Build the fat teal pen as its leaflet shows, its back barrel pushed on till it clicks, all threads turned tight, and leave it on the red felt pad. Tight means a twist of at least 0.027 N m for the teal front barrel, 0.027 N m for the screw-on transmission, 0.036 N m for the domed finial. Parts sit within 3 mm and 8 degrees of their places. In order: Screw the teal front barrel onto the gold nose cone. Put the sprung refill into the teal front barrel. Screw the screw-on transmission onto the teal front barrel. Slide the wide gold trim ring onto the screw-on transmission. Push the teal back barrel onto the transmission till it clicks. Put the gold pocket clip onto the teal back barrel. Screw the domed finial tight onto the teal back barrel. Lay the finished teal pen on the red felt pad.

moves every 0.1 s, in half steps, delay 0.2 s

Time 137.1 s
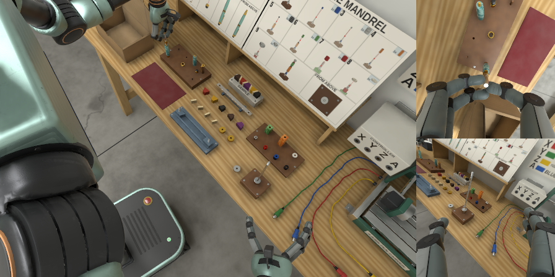C564 R554684279534536587590462480126t500425646i512574647m488574647e485614188 L468703459503600495450498413000t500509630i512490632m488498628e409641406

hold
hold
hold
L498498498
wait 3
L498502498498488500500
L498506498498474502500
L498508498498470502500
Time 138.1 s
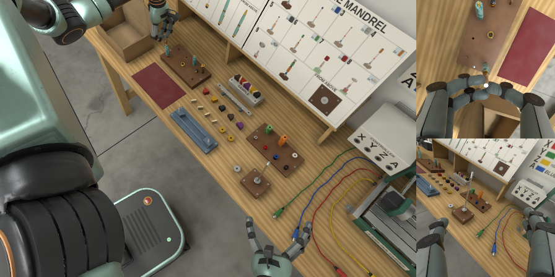C564 R554684279534536587590462480126t500425646i512574647m488574647e485614188 L468703458503600495453497412000t500509630i512490632m488498628e408641406

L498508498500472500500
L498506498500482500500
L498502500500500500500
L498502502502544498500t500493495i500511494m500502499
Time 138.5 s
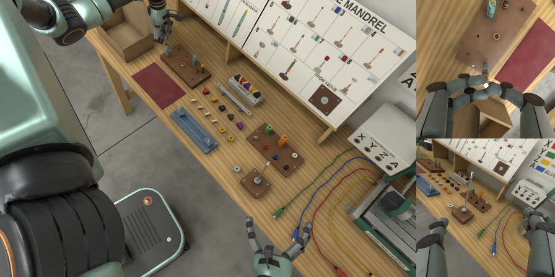C564 R554684279534536587590462480126t500425646i512574647m488574647e485614188 L468705458504600495470496405000t500509630i512490632m488498628e409642406

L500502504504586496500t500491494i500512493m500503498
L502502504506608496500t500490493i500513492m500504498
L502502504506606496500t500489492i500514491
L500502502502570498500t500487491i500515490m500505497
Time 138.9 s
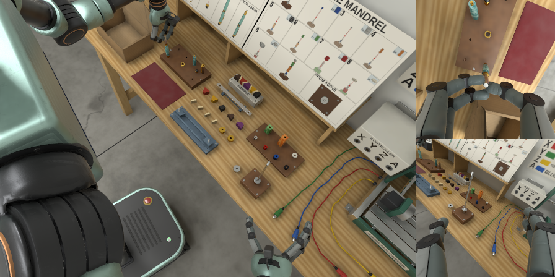C564 R554684279534536587590462480126t500425646i512574647m488574647e485614188 L469705459503600496428499431000t500509630i512490631m488499627e410641406

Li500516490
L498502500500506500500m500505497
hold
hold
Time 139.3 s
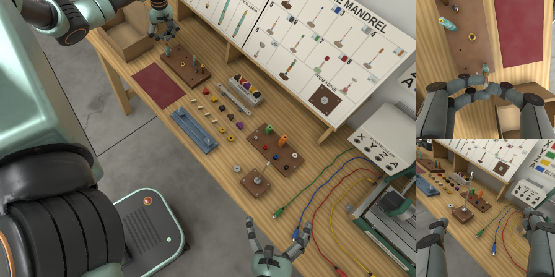C564 R554684279534536587590462480126t500425646i512574647m488574647e485614188 L469705459503600496410501456000t500509629i512490631m488500627e411641406

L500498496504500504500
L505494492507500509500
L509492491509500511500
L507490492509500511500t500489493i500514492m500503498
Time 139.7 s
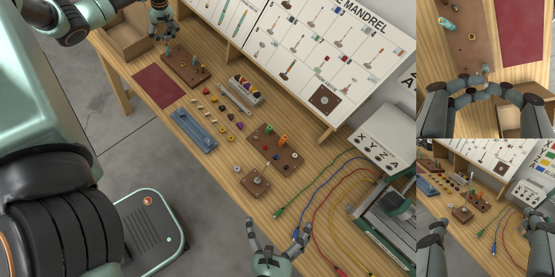C564 R554684279534536587590462480126t500425646i512574647m488574647e485614188 L469705458500600499410499456000t500509630i512490631m488500627e412642405

L504492494t500493496i500512494m500499500
Lt500494497i500511494
hold
hold
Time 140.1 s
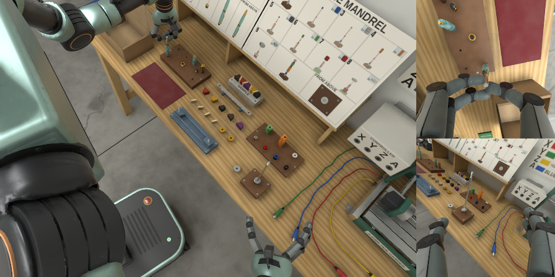C564 R554684279534536587590462480126t500425646i512574647m488574647e485614188 L471704457495600503410497456000t500509630i512491632m488499628e414643403

hold
hold
L496498498502458498500
L494498496502416498500
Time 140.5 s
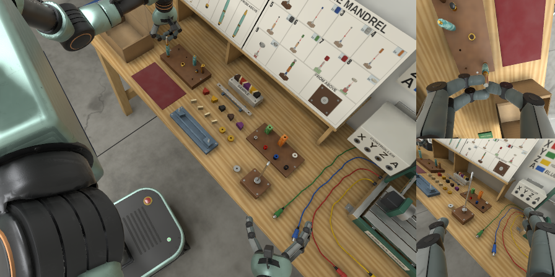C564 R554684279534536587590462480126t500425646i512574647m488574647e485614188 L471704458495600503410497456000t500509630i512491632m488499628e414643403

L492498493502396496500t500493496m500501500
L494498494502396496500t500491495i500512493m500502499
L494498494504396496500t500490494i500514492m500503498
L496498496504402496500t500489492i500515490m500504497
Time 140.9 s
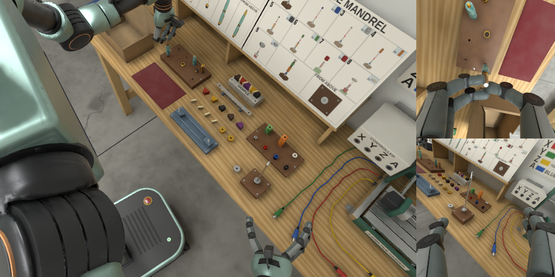C564 R554684279534536587590462480126t500425646i512574647m488574647e485614188 L470704456496600501465500406000t500509630i512490632m488499628e413643403

L498504496502436498500t500488491i500516489m500505496
L498508500500484500500t500486490i500517489m500506496
L498506502498540502500t500488492i500516490m500505497
L498502504498584502500t500492495i500513492m500502499
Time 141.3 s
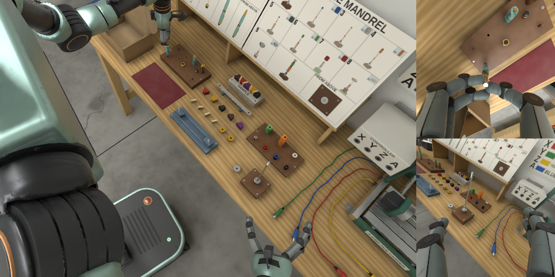C564 R554684279534536587590462480126t500425646i512574647m488574647e485614188 L470705456496600501497501400000t500508630i512490632m488500628e412644402

L500502506498604502500i500514492
L502502506498610504500t500490493i500515491m500503498
L502502504498610504500t500488492i500516490m500504497
L502502502496612504500t500487491i500517489m500505496
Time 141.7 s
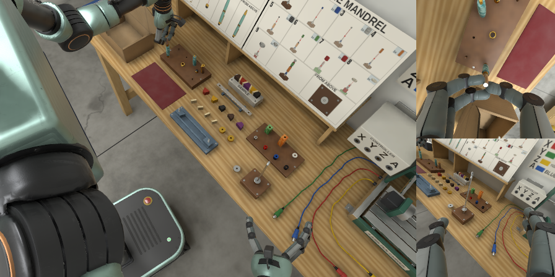C564 R554684279534536587590462480126t500425646i512574647m488574647e485614188 L470705457496600502439499421000t500509630i512490632m488500628e413643403

L502502502496608504500
L504502502498602504500t500486491i500518489m500506496
L502496500500568502500
L498492498500520500500
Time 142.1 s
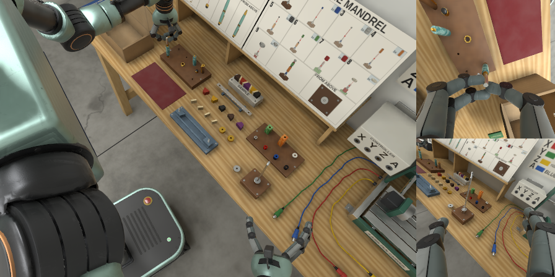C564 R554684279534536587590462480126t500425646i512574647m488574647e485614188 L471705458495600504401496486000t500509630i512490632m488500628e415643403

L496492500500462498500t500487491i500517489m500505496
L492496497502418498500t500491494i500514491m500502498
L492498497502398498500t500493495i500513492m500501499
L492498495502390496500t500492495i500514492m500502499
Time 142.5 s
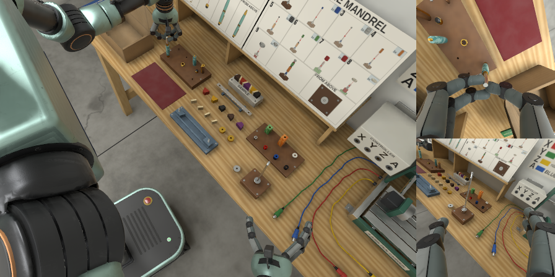C564 R554684279534536587590462480126t500425646i512574647m488574647e485614188 L471704458495600503405496469000t500508630i512490632m488500628e414643403

L494498496502392496500t500490494i500515491m500503498
L494498494502390496500t500489492i500516490m500504497
L494498494502392496500t500487491i500517489m500505496
L496498494504402496500t500486490i500518488m500506496
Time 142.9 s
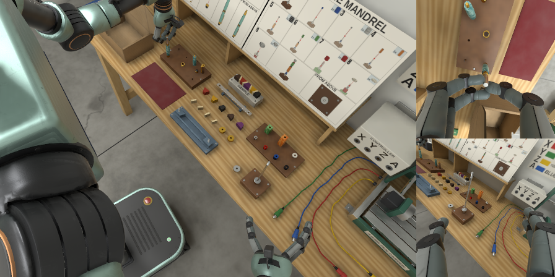C564 R554684279534536587590462480126t500425646i512574647m488574647e485614188 L470704457496600501456499410000t500508630i512490632m488500628e413643403

L498504496502436498500
L498508498500482500500
L498506502498538500500t500487491m500505496
L500502504498584502500t500489493i500516490m500503497
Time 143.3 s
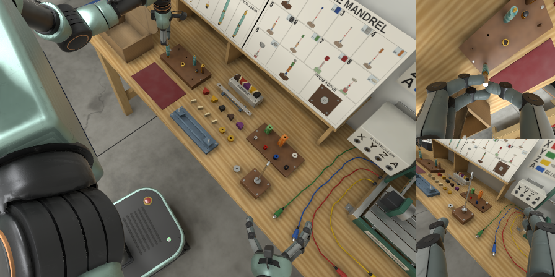C564 R554684279534536587590462480126t500425646i512574647m488574647e485614188 L470705456496600501501501400000t500508630i512490632m488500628e412644403

L500502506498606504500t500488492i500517489m500504497
L502502506498610504500t500487491i500518488m500506496
L502502506498610504500t500486491i500519488
L502502504498610504500
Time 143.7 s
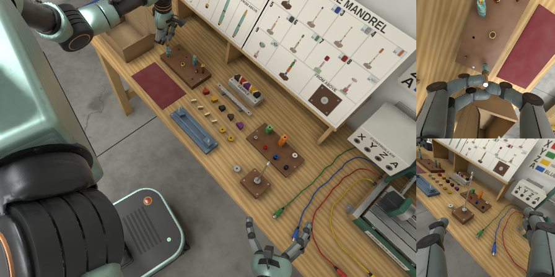C564 R554684279534536587590462480126t500425646i512574647m488574647e485614188 L470705457495600502438499421000t500508630i512490632m488500628e414643403

L502502502496612504500
L502502500496604502500t500486490
L502498500498566502500
L498492500500520500500
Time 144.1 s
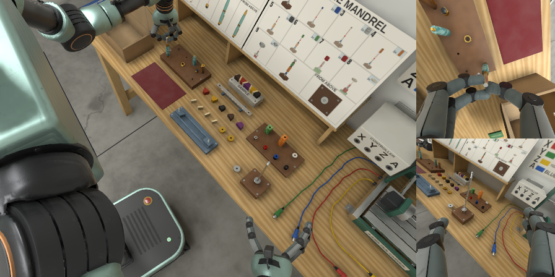C564 R554684279534536587590462480126t500425646i512574647m488574647e485614188 L471705458495600504400496492000t500508630i512490632m488501628e415643403

L496492498502462498500t500487491i500518488m500505496
L494494498502418498500t500489493i500516490m500503497
L492498495502396498500t500491494i500515491m500502498
L492498495502392496500t500489493i500516490m500503497
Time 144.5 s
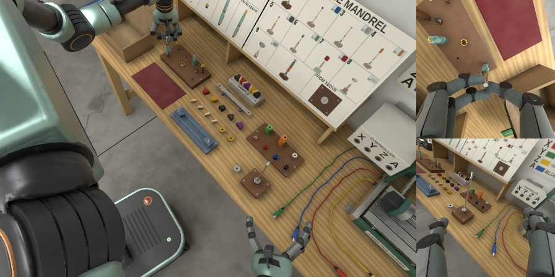C564 R554684279534536587590462480126t500425646i512574647m488574647e485614188 L471704458495600503405496468000t500508631i512490632m488501628e414643403

L492498495504392496500t500488492i500517489m500505497
L494498496502394496500t500487491i500518488m500506496
L494498494502390496500t500486490i500519487m500506495
L496498494502398496500
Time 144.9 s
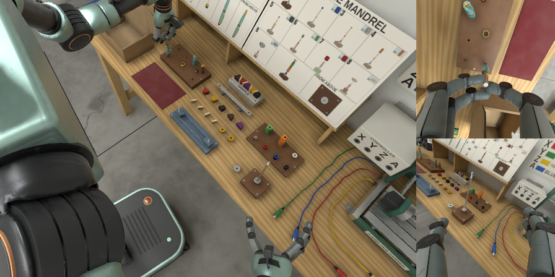C564 R554684279534536587590462480126t500425646i512574647m488574647e485614188 L470704456496600501465500406000t500508631i512490632m488501628e413643403

L498504496502438498500
L498508500500484500500
L498506502500540500500t500487491i500518488m500505496
L500502504498584502500t500489493i500516489m500503497
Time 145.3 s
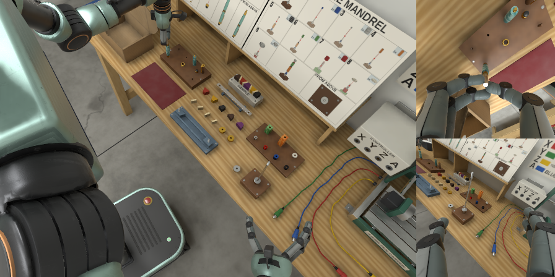C564 R554684279534536587590462480126t500425646i512574647m488574647e485614188 L470705456496600501501501400000t500508630i512490632m488501628e412644403

L500502506498604504500t500488493i500518489m500504497
L502502506498610504500t500486491i500519488m500506496
L502502504498608504500i500519487m500506495
L502502504496608504500
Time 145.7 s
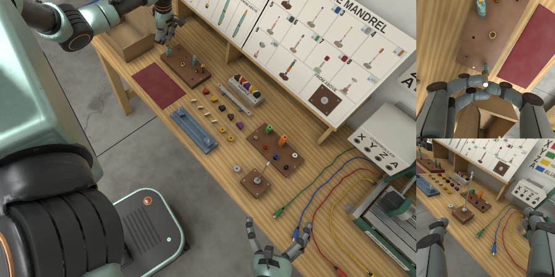C564 R554684279534536587590462480126t500425646i512574647m488574647e485614188 L470705457495600502438499422000t500508630i512490632m488501628e414643403

L502502502496610504500
L502502500498602502500
L502502500498566502500
L500502500500526500500
